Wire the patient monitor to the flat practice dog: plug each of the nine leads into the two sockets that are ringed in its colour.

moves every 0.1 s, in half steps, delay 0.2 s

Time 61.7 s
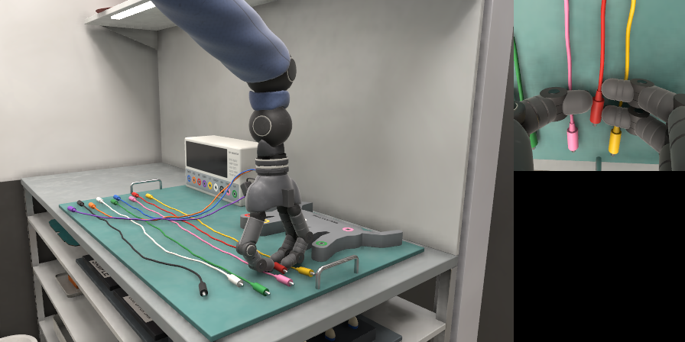C511 R510583431505600493579500561008t500481659i515511660m485514660e451447357

Ri500495500
Ri500495500
hold
Ri500495500
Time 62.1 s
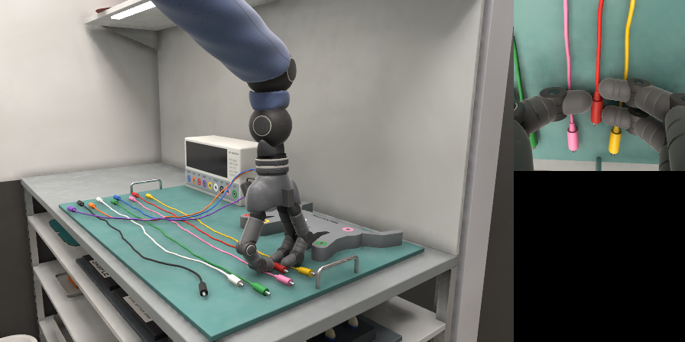C511 R510583431505600493579500561007t500481659i515508660m485514660e451447357

Rt500503499i500499500m500499500
Rt500510495i500494497m500493497
Rt500517490i500488493m500487493
Rt500520488i500485491m500484491
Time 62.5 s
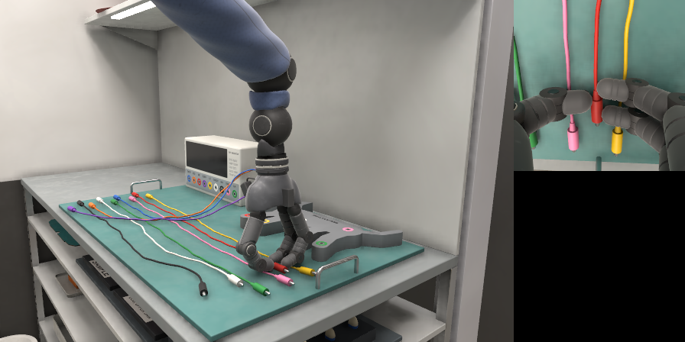C511 R510583431505600493579500561005t500483658i515507660m485513660e451447357

R496502500t500517490m500486492
Ri500485492
Rt500517490m500485492
R496500500t500517489i500484491
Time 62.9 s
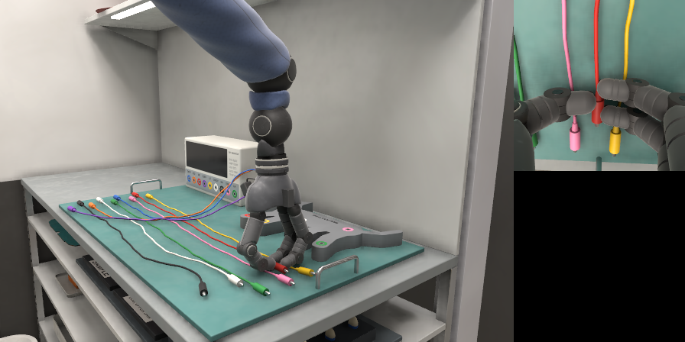C511 R510583431505600493579500561002t500485658i515507659m485512660e451447357

R496494500t500518489m500484491
R496484502502502500500
R494466510508504500500t500517490i500485491m500485492e502484482
R492450518516510500500t500514492i500488493m500488494e499480458
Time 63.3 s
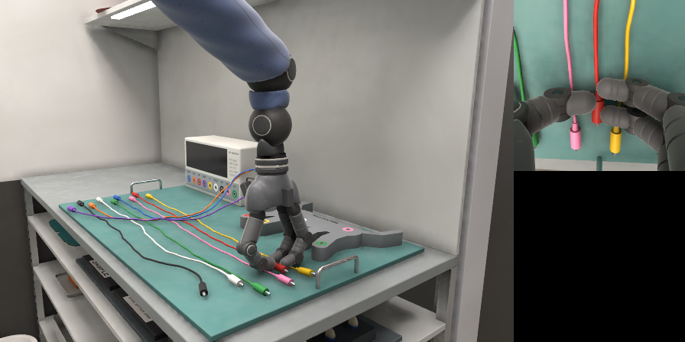C511 R510582430505600494580500561001t500485658i515507660m485512660e451447356

R488436528530518500500e495490420
R487430538542524499500t500515491i500486492m500487493e486508392
R485424546552530499500t500517489i500485491m500485491e476524374
R483428556556534499500t500519488i500483490m500484490
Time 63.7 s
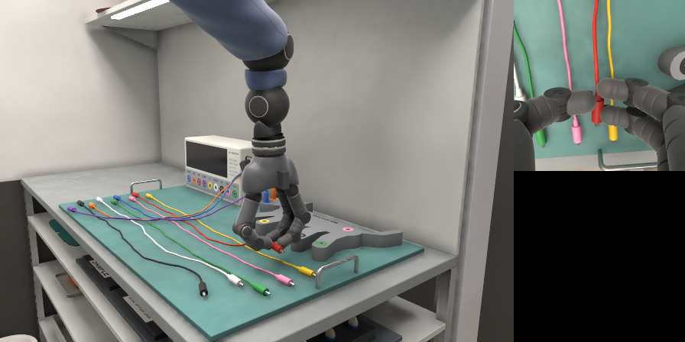C511 R508570436506599512586489550002t500485658i515507660m485512660e450443340

R479442562560534499500
R475454572562534499500
R473472580562536497500m500483490e441614415
R473486588562536497500e435628437
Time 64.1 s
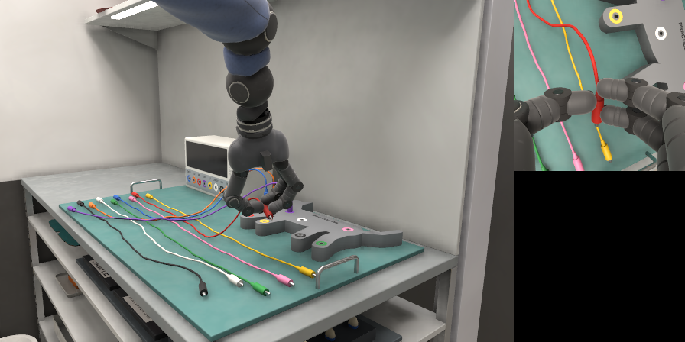C511 R504558450514587548594473520001t500485658i515506660m485512660e442456316

R471498588560534497500e435632459
R473504586558532497500e436628477
R473506584558532497500e432634495
R473504580556532497500e426642513
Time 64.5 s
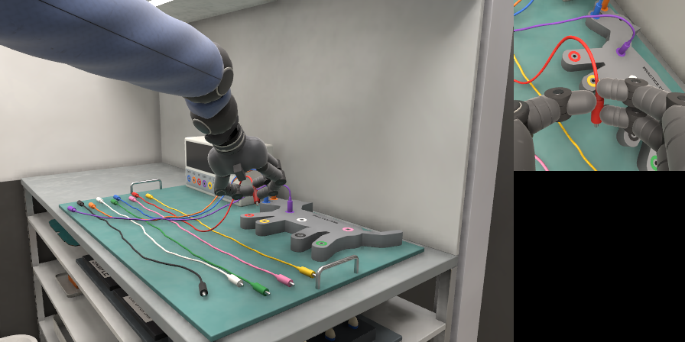C511 R500556469531561573595472484001t500485659i515507661m485512660e430480308

R477512574554532497500e418650529
R485518566554532497500e413650547
R491524552552532495500e411640557
R495530540550530495500e411628567
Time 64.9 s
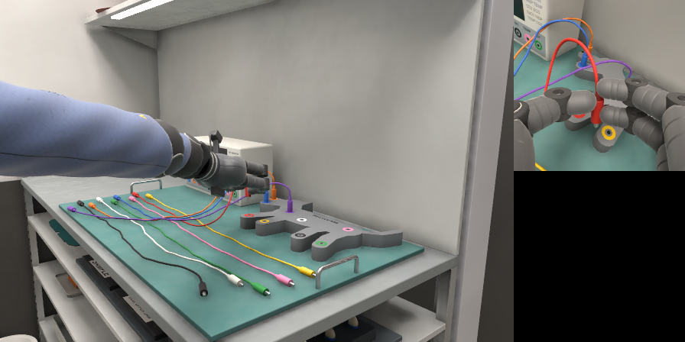C511 R497557484548532582588483455001t500485659i515507661m485512660e415508313

R498530528542526497500e423602565
R502522516528518498500
R500514508516512498500
R500508504508506498500m500484491
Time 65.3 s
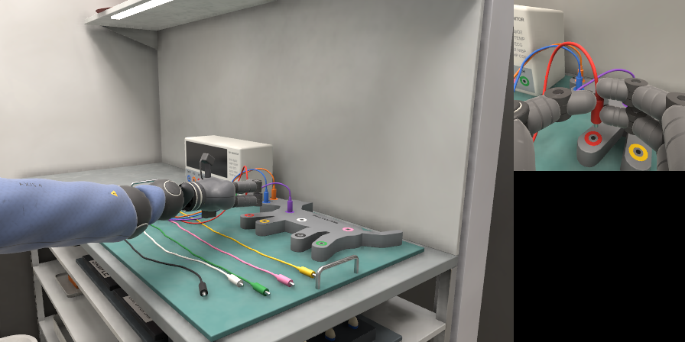C511 R497562490562508578579497438001t500485659i515506661m485511660e401528325

Rt500517489i500485491m500486492
Rt500514491i500487492m500488493
hold
hold
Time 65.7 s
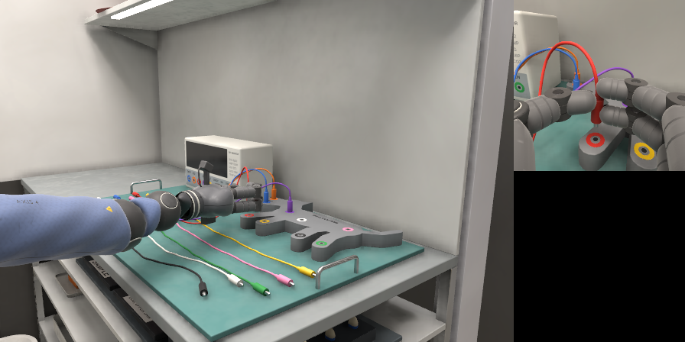C511 R497563490564505577577499436001t500485659i515506661m485511660e399530327

hold
R498504500
R500512500
R500516500
R500516502500500502500
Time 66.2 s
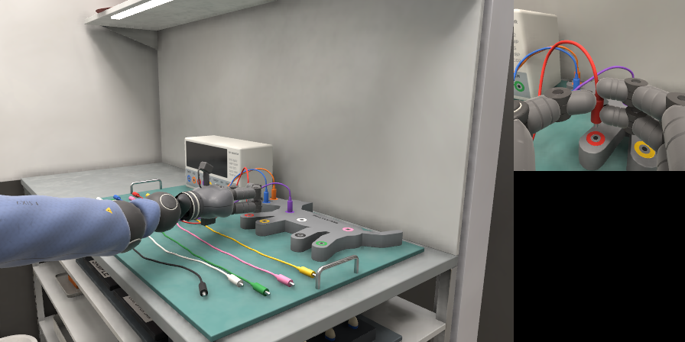C511 R497564490564505577577499436001t500485659i515506661m485511660e398531327

R498514502
R498514502
R496514500
R496514500
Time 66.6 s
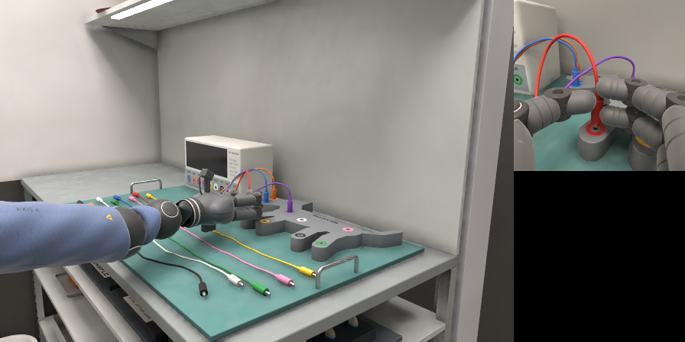C511 R497568490564506577577499436001t500485659i515506661m485511660e397532328

R496518498t500516490m500487492e500502502
R494520498t500518489i500485491m500485492e500502502
R494518498t500519487i500484490m500484490
Rt500520486i500483489m500483490
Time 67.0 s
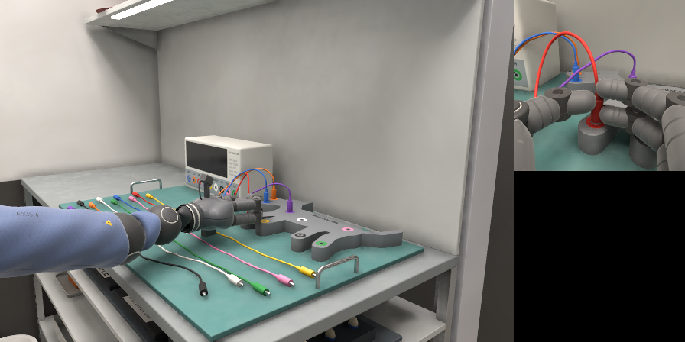C511 R497570490564505577577500436001t500485659i515506661m485512661e397533329

R496506500
R496500500
hold
hold
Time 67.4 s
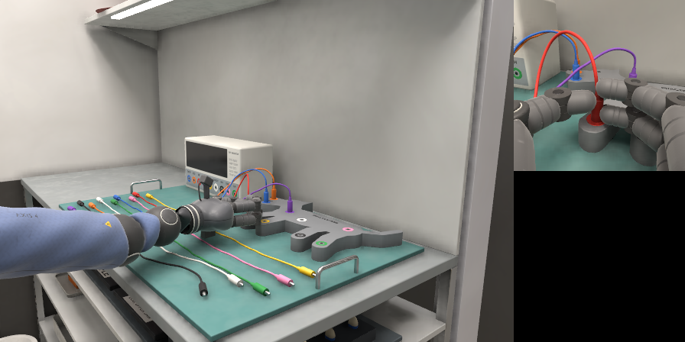C511 R497570490564505577577499436001t500485659i515506661m485512661e397533329

R498498502
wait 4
Rt500516489i500488492m500487492
R498500500t500505496i500501497m500498496
Rt500495500i500512499m500507499
Rt500492500i500515499m500509499
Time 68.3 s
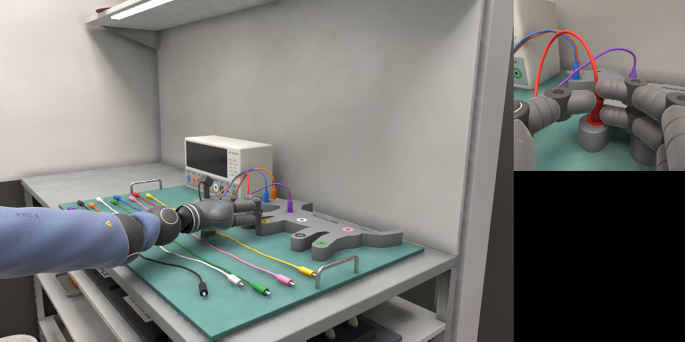C511 R497570490564506577577499436001t500485659i515506661m485512661e397533329

Rt500491500i500514500m500510500
Rt500495500i500507501m500505501
Rt500499499i500502500
Ri500499500
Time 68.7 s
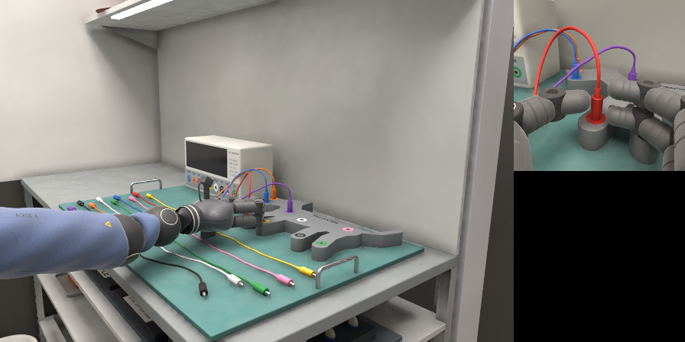C511 R497571489564506577577499436021t500477659i515521660m485520660e397533329

R498496504t500501500i500499500m500499500
hold
R496496500
R492496496
R486490486496498500500
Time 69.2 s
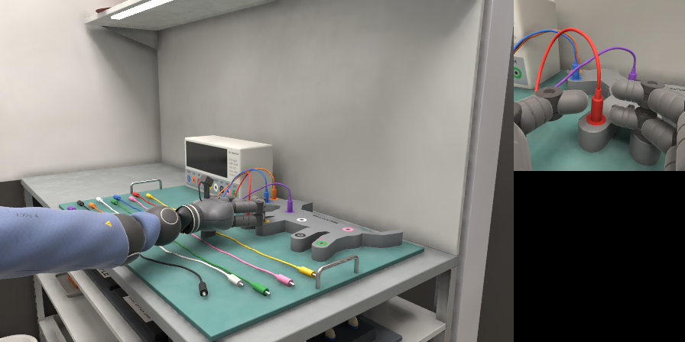C511 R497570489564506577577499436021t500478659i515521660m485521660e397533329

R480482476490496500500
R475472462480490500500
R471464452470482502500e547420409
R477466440458474505500e566388401
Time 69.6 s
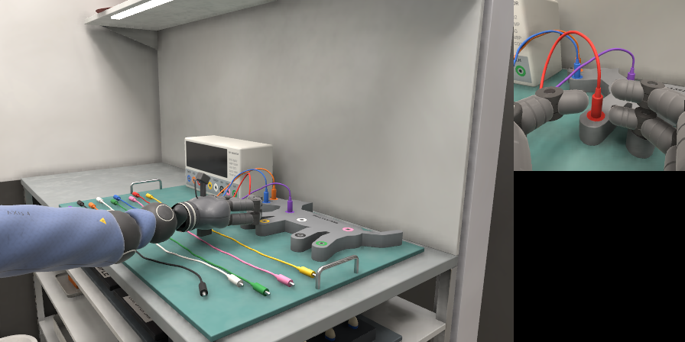C511 R494568486562510578578497438020t500478659i515521660m485521660e398529320

R485474430450470505500e574368407
R493486420444468505500e577358421
R499498412442468507500e575356441
R502504406440466507500e575354461
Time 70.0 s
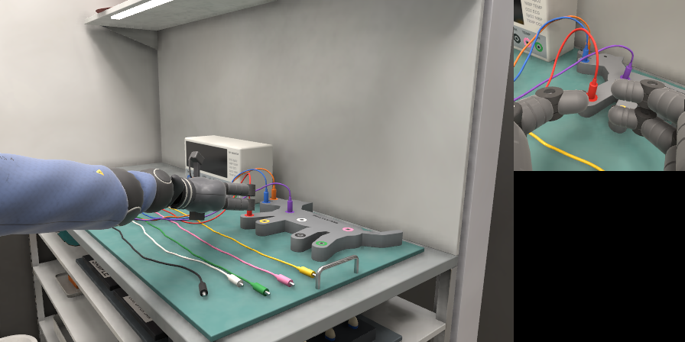C511 R489563472548535580588482455020t500478659i515521660m485521660e411505301

R502508404440466507500e574356481
R502508400438466509500e574360503
R504508400436466509500e572366525
R504508402434466509500e571374545
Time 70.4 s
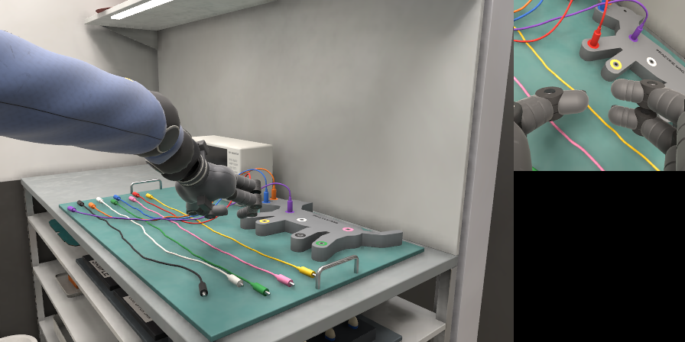C511 R489565452530567568595473485020t500478659i515521660m485521660e425477295

R504510402436466509500e567386561
R503514410436466507500e565398581
R503518420436466507500
R501524442440470507500
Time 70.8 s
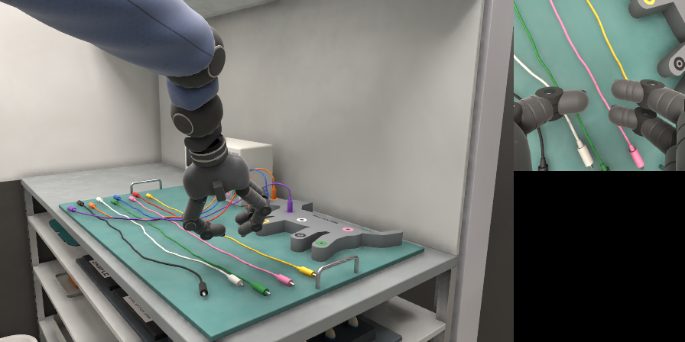C511 R490568430513591539596478519020t500478659i515521660m485521660e438454305

R501528464446474507500
R500526482458480505500
R500518494470486502500
R498512500482492500500
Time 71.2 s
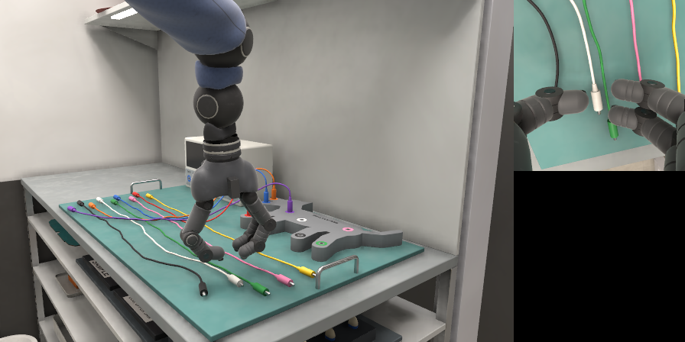C511 R490574418505600504589494544020t500478659i515521660m485521660e447445326

hold
hold
hold
hold
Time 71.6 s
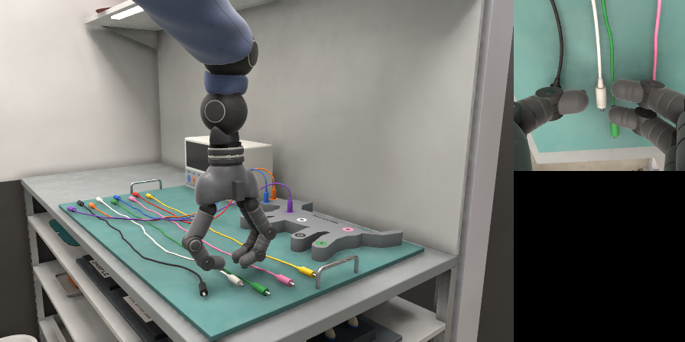C511 R490576417504600494587499549020t500478659i515521660m485521660e448444332

R500510506498502502500
R500522508e502514522
R498526508
R498522504
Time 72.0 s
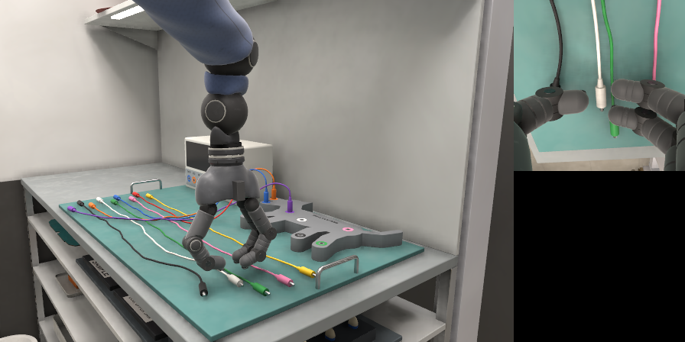C511 R491578417503600493588501548020t500478659i515521660m485521660e449446335

R498518500
R498512500
hold
hold
